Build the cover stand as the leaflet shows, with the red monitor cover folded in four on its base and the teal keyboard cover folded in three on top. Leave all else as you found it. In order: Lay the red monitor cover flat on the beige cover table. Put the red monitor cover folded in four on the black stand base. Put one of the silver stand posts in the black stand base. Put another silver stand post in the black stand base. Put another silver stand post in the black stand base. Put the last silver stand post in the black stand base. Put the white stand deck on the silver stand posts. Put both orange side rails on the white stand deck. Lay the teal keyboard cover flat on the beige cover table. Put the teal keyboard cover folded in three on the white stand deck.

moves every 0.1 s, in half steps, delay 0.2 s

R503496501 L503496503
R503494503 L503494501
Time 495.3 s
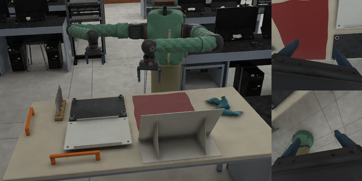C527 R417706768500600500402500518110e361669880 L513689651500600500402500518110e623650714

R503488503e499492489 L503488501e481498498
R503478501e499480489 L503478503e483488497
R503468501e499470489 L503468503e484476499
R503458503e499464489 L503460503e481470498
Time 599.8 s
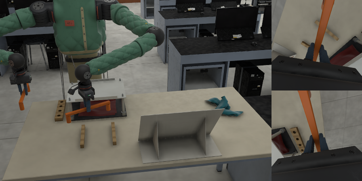C527 R326701643501600500401501484018e217637706 L429700595500600499448501585017e523625676

R560492540e535516457 L544492610501460502500
R567496544501502502500 L546498609502460499500
R567496546 L545498612502460499500e559504557
R567498546500502500500 L541498609503460501500e555506558
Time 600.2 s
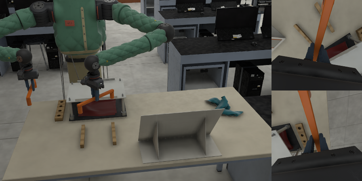C527 R337698649500600500401500485018e221638701 L438697616499600499426500568017e539624688

R565498545 L542498606501460502500e552506560
R567498546 L544500610502458499500e557504566
R567498544500502500500 L544498610502458499500
R567496544 L543498608502460499500
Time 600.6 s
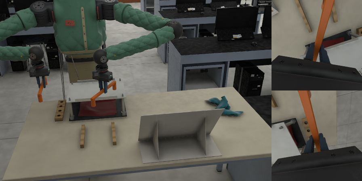C527 R351698659500600500401500487018e229643692 L447697639500600499410500543017e553624702

R565498545500502500500 L543500608500460500500
R565498545 L543498608501460502500e548504581
R565498545 L542498606501460502500e544498581
R564500543502502499500 L537502600502466499500e539500575
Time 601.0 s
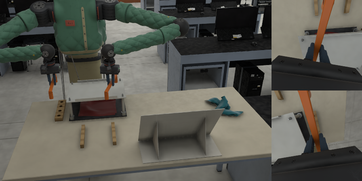C527 R365698668500600500401500488018e239649683 L456697662500600499401500514017e565624718

R561506542 L535508594502472499500e533502573
R555512538 L530512579500482500500e525500563
R547518536 L523516564500492500500
R534516526 L514514544
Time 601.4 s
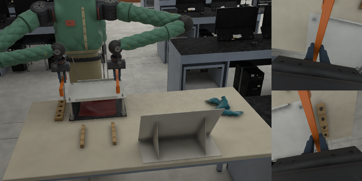C527 R379699676500600501401500489018e253656675 L465699682500600499400500491017e574624736

R518510516 L505510526
L501502513
R499500503
hold
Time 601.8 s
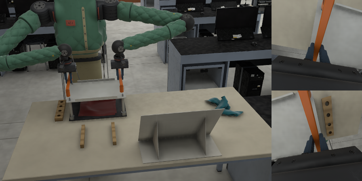C527 R386702681500600501401500489018e261662671 L468702690500600499401500489017e578624746

hold
R499496503
L497498503
R497496503
hold
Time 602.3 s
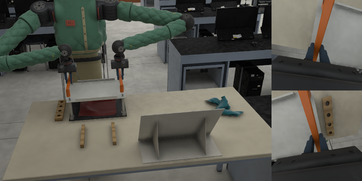C527 R386702681500600501401500489018e262662671 L468702690500600499401500489017e578624746

R495498503
hold
hold
hold
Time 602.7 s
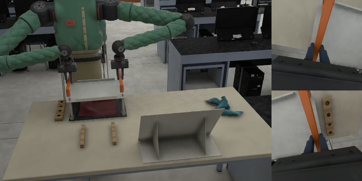C527 R386702681500600501401500489018e261662671 L468702690500600499401500489017e578624746

R501498502 L500496500
R503498503 L502498499
R503500503 L501500497
R503502501 L501502497
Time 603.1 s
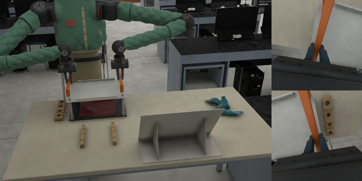C527 R386702681500600501401500489018e261662671 L468702690500600499401500489017e578624746

R503504501 L500504500
R501508502 L498506501
R499508503 L496508502
R497508503 L496508502
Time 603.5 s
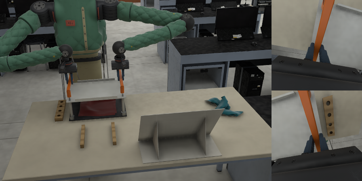C527 R387704681500600501401500489018e262663671 L469703689500600500401500489017e578624747

R497508503 L499508503
R496510502 L499508503
R498508501 L499508503
R499508503 L498508501
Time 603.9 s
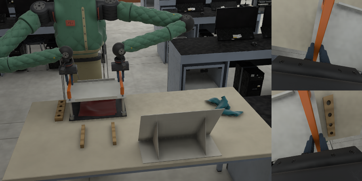C527 R387706681500600501401500489018e262664671 L469706689500600499401500489017e578626746

R499508503497500499500 L498508501
R496508502 L498508501
R496508502 L497508503
R499508503 L497508503
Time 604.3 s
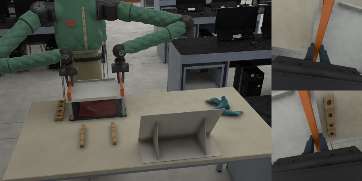C527 R387708681500600500401500489018e262665672 L469708689500600500401500489017e578627746

R499506503e503496497 L496506502
R498496501e502500499 L498496501
hold
hold
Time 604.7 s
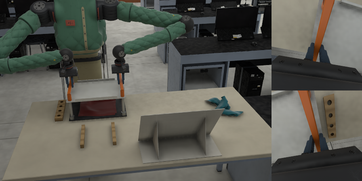C527 R387710681500600500401500489018e262665672 L469710689500600500401500489017e578627746

hold
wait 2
R497498503500500500533 L496498502500500500533
hold
hold
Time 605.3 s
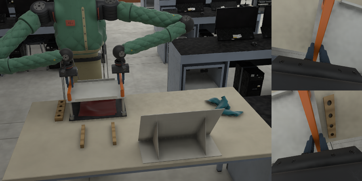C527 R387710681500600500401500489018e262666673 L469710689500600499401500489017e578627746

hold
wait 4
L495496503
hold
hold
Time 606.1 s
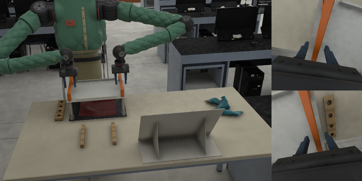C527 R387710681500600500401500489051e262666673 L469710689500600500401500489050e578627746

L496498502
hold
L496496502
R498488501 L498486501
R498474501 L498474501
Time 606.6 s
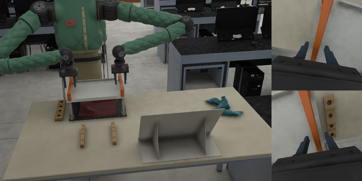C527 R387710681500600500401500489051e262666673 L468710689500600500401500489050e577628745

R498452501 L499452503
R496436502 L497436503
R497440503 L497440503
R499456503 L496456502
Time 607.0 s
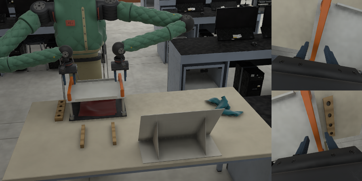C527 R387703681500600500401500489051e262664671 L468703689500600500401500489050e578626746

R498476501 L498476501
hold
hold
R497498503
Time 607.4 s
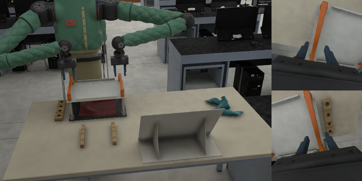C527 R387695681500600500401500489051e263660669 L468695689500600500401500489050e578623747

hold
B500502500
B499506500
B497512500
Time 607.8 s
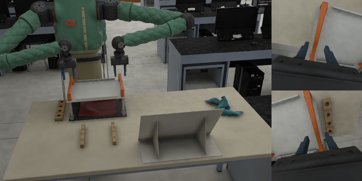C527 R387695681500600500401500489051e263660669 L468695689500600500401500489050e578623747

B496517500
B495523499
B493528499
B492533499
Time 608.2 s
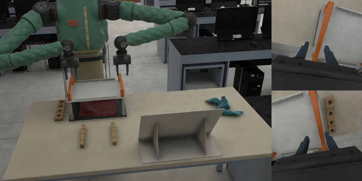C527 R392695683500600500401500489051e268660670 L473695691500600500401500489050e583623749

B491537500
B490541500
B489545499
B489548499
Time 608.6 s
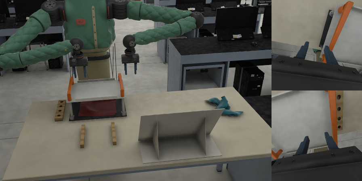C527 R406695688500600500401500489051e281660675 L487695696500600500401500490050e596623753

B488552500
B487556500
B487556499
B487557499
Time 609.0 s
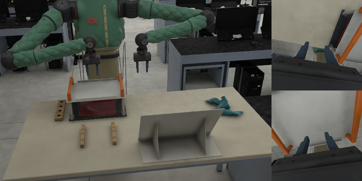C527 R426695695500600500401500489051e300660682 L507695703500600500401500490050e615623759

B486559499
B486560499
B486559499
B486559500
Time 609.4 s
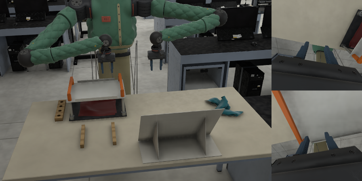C527 R449695704500600500401500490051e323660691 L531695711500600500400500490050e639623767

B487557500
B487557499
B487555499
B488550499
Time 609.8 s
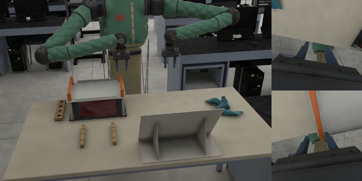C527 R473695712500600500401500490051e346660700 L554695719500600500400500490050e662623775

B489547499
B490544500
B490541500
B492536499
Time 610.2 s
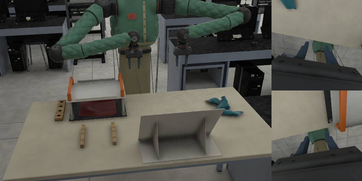C527 R493695719500600500400500490051e367660708 L574695726500600500400500491050e683623781

B493532499
B494526500
B495521500
L495496503 B496515500
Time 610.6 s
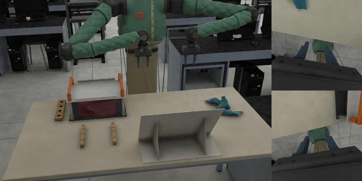C527 R507695724500600500400500490051e382660713 L589695731499600500400499491050e698623786

B497510500
hold
hold
hold
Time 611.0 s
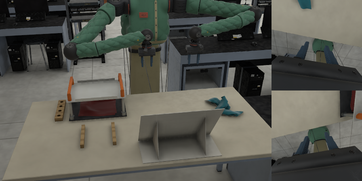C527 R513695726500600500400500490051e388660716 L594695733500600500400500491050e705623788

R498498496500500500488 L502498495500508500514
R501498488 L507500486500516500500
R500498476 L512502473500530500500
R499498463 L513504461500544500500
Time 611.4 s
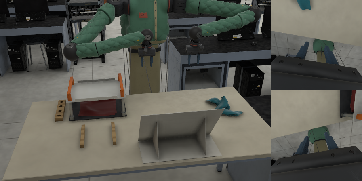C527 R512695725500600500400500490051e389660715 L595695732500600500400500495053e706623789

R496498453 L515506451500552500500
R495498452 L515506447499554498500
R497498451 L517506446499556498500e490498474
R497498451 L518506448500556500500e491496476
